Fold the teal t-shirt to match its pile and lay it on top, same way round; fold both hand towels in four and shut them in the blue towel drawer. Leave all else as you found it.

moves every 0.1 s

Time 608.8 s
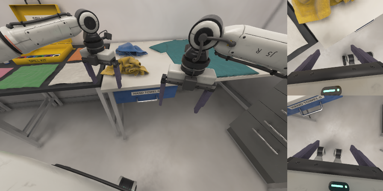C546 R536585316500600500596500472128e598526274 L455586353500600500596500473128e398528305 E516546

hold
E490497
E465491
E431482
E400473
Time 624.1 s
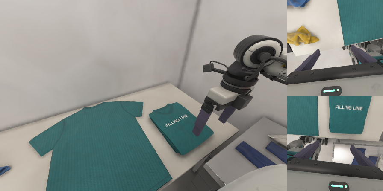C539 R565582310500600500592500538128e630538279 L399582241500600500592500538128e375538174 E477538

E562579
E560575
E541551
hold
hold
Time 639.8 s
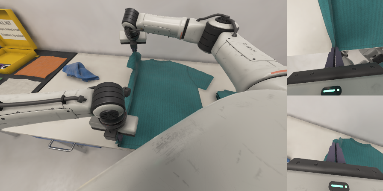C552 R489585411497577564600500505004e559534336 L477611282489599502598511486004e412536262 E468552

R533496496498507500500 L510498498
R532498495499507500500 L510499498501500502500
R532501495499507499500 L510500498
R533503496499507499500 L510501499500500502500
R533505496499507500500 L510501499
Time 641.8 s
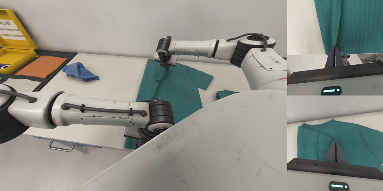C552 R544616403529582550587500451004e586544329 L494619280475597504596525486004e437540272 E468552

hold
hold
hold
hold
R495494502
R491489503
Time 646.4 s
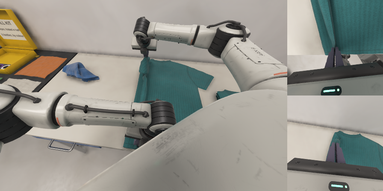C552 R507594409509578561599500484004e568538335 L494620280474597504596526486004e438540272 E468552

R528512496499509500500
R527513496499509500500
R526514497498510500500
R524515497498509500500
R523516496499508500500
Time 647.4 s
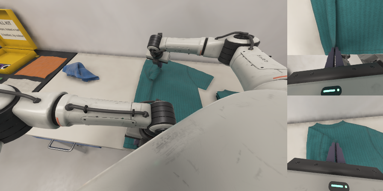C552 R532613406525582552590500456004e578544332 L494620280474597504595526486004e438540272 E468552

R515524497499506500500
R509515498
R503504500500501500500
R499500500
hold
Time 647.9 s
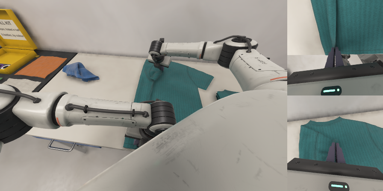C552 R535618405528582550588500452004e579546332 L494620280474597504595526486004e438540272 E468552

R500500500
hold
R504500499
R512500496
R514500495
hold
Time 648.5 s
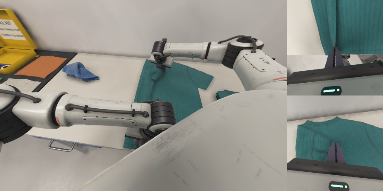C552 R539618404527582551588500453004e582546330 L494620280474597504595526486004e438540272 E468552

hold
hold
hold
hold
R500500500500500500526 L500500500500500500521
hold
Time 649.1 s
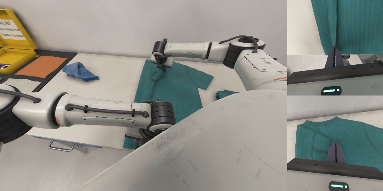C552 R539618404527582550588500453004e583546330 L494620280474597504596526486004e438540272 E468552

hold
hold
hold
hold
hold
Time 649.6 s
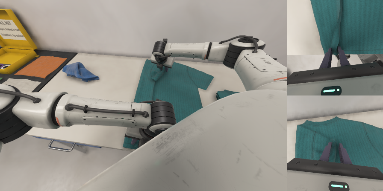C552 R539618404528582550588500453030e583546330 L494620280474597504595526486025e438540272 E468552

hold
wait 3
R512500495 L509500498500500497500
R523501490 L511500498
R519501492
hold
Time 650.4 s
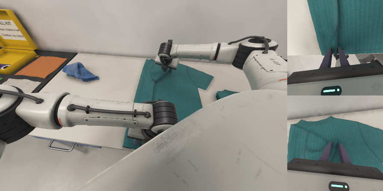C552 R546618401527582551588500453030e589545328 L497620279477597504596524486025e439541272 E468552

L500500500500500499500
L500500500
hold
hold
R507500497 L507501499499500495500e494500499
R514500493 L514501498498500489500
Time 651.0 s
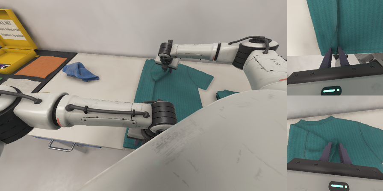C552 R547618400527582551588500453030e590545327 L498620279480598503597520486025e438541272 E468552

R518500491 L518500498498500486500
R519500489500501501500 L519499498498500486500
R522499487 L520499497498500487500
R524497485500500500500 L519497497498500487500
R523492485499498500500 L511492498498500490500
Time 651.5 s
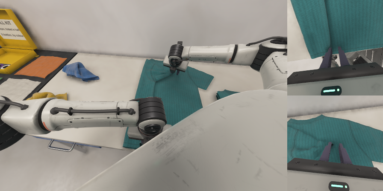C552 R558617394527582551588501452030e601543321 L508619278505600499599495485025e430546269 E468552

R520486486498497501500 L502485499499500495500
R517477487498496501500 L496476500
R516471487497496501500 L491469502
R516470486496496501500 L488470502
R516473484496496501500 L487475502
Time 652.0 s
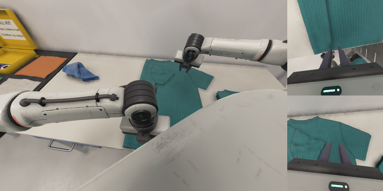C552 R568605386522585549591500459030e614537310 L506606278510599499598490486025e425541268 E468552

R517478483495495501500 L486479503500500501500
R517481481494495502500 L484482504500500502500
R516482478493496502500 L481484505500500502500
R515483476493496502500 L479485506500500502500
R515484475493496501500 L477485507500500502500
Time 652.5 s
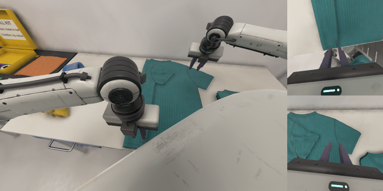C552 R576594375514590541594500467030e623534297 L496596281508600499599492485025e418535265 E468552

R515484473493496501500 L475486507500500502500e484487491
R514485471493495502500e511500477 L473487509500500502500e482489490
R513486469493495502500e510504476 L471489509500500502500
R513488467493495502500 L469490510501500503500
R514488466493496502500 L467490511
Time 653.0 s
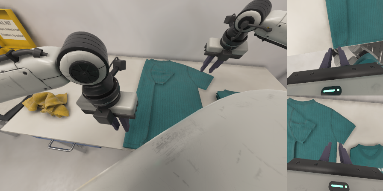C552 R584586358508595531597499476030e629534283 L481589285504600499599496485025e409531260 E468552

R513489465492496502500 L464492512500500502500
R513491464492496501500 L462494513500500502500
R513493462493495501500e506504472 L461496514500500503500
R512495462494496502500e504506471 L462497513
R507497476496498501500 L476499508
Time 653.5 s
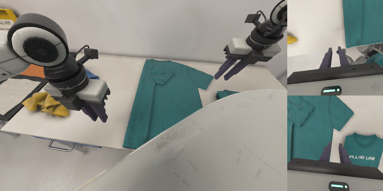C552 R591581338503598519599500484030e632535267 L461586292501600499599499485025e399530251 E468552

R502499492498499500500
hold
L501500500
hold
hold
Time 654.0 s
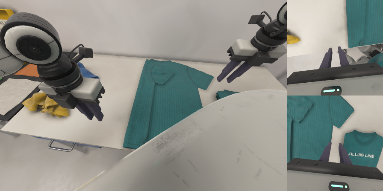C552 R591581336502598517599500485030e633535266 L459586293500600500599500485025e398530251 E468552

B500500498
B500500493
B500500486
B500500478
R501500500 B500500471
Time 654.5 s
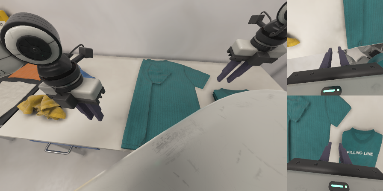C552 R592581336503598517599500485030e633535266 L459586293500600500599500485025e398530251 E468552

B500500464
R501500500 L501500500 B500500457
B500500451
B500500445
B500500440
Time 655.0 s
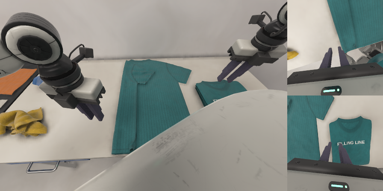C552 R592581336502598517599500485030e633535266 L459586293500600500599500485025e398530251 E468552

R501500499 B500500435
B500500430
B500500426
L500500501 B500500423
B500500421
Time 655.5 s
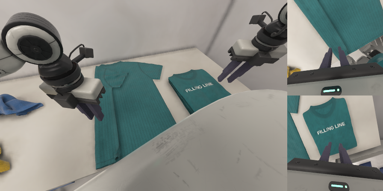C552 R592581336502598518599500485030e633535266 L459586293500600499599500485025e398530251 E468552

B500500419
B500500417
B500500417
B500500417
B500500418
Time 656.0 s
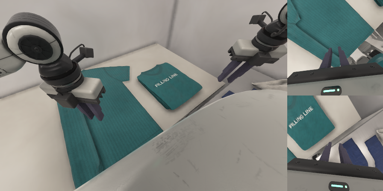C552 R592581336502598518599500485030e633535266 L459586293500600499599500485025e398530251 E468552

B500500419
B500500422
B500500425
B500500428
B500500432
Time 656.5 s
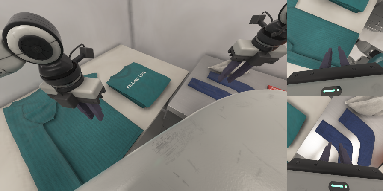C552 R592581336502598518599500485030e633535266 L459586293500600499599500485025e398530251 E468552

B500500437
B500500442
B500500447
B500500453
R499500500 L500500499 B500500460
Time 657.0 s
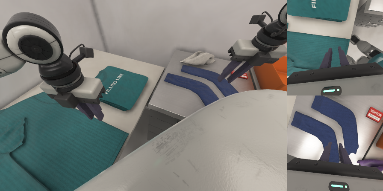C552 R592581336502598518599500485030e633535266 L459586293500600499599500485025e398530251 E468552

B500500467
R499500501 B500500474
B500500481
L499500500 B500500489
R499500500
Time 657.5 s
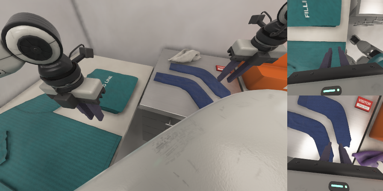C552 R592581336502598518599500485030e633535266 L459586293500600500599500485025e398530251 E468552

hold
hold
hold
hold
E510500
E533500
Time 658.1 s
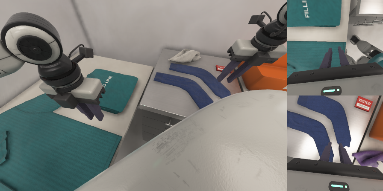C552 R592581336503598517599500484030e633535265 L459586293500600500599500485025e398530251 E469552

E566500
E599500
E623500
E635500
E631500
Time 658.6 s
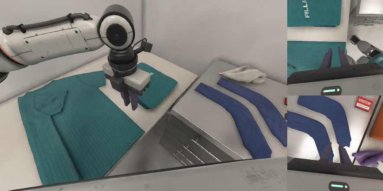C552 R632581278511598514579500438030e633535197 L495586306500600499579500438025e421530299 E498552

E613500
E581500
hold
hold
hold
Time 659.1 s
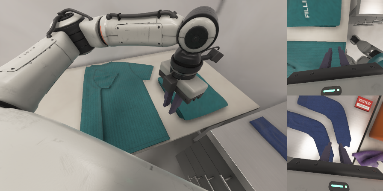C552 R639581220516598508546500411030e607535146 L526586302500600500546500411025e456530326 E522552

hold
hold
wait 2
R483500512499495501516 L499500507501497499525
R466500524498490501500 L499500515503494497500
R459500529498488501500 L498500520503493496500
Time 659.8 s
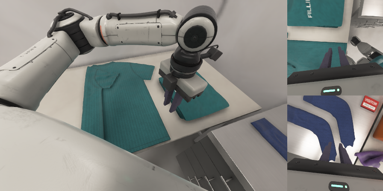C552 R632581224514599508552499415030e609534148 L526586305502600502550500413025e454530327 E523552

R460501528498488502500 L498500521503493496500
R461501526498488502500 L498500521504493496500
R461501526498488502500 L498501523504493496500
R460501526498488502500 L498501524503493497500
R461501526499488502500 L498500526503493497500
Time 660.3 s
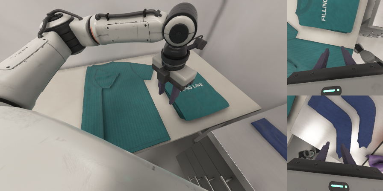C552 R610581239510599506570497429046e622533164 L525586317508599508561502421050e447531328 E523552

R462501525499488503500 L497500527504493496500
R462501524498488503500 L496501527504493496500
R462501524498488502500 L497501528503493496500
R462502524498488502500e511498556 L497501529503492497500
R462502523498488502500e508495554 L496501530504492497500
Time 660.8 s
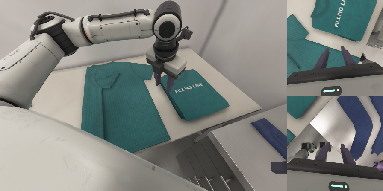C552 R589582252506600504584498446046e632533193 L523587332513598516571502430050e441532328 E523552

R463501523499488502500 L496501531504493496500
R463502522499488502500 L496501532504493496500e488499499
R463502521498488502500 L496500532504493496500
R463502521498488502500 L496500533504493496500
R463502521498488502500 L496501534503493496500
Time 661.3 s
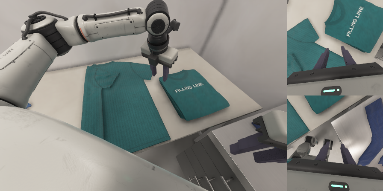C552 R569582264502600502594498467046e630531224 L521587350517595525580501440050e435532327 E523552

R463503521499488502500 L495502534504493497500
R463504521499488502500 L495502535506494496500
R462508521500488501500e477500543 L494505539508494496500
R459513522500488501500e473501542 L493508542509494495500
R459517523501488500500 L494511544509495495500
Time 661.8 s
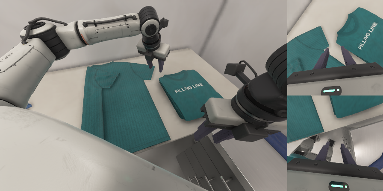C552 R548587276500600499599500489046e617532250 L518589370521590537587501451050e432535327 E523552

R460520522501488500500 L493513546509495495500
R463522520501488501500 L493515547509494495500
R468524517501488501500 L494517547510494495500e499510499
R475525512501488501500 L496518545509495496500
R481524509500489501500 L498517542508495496500
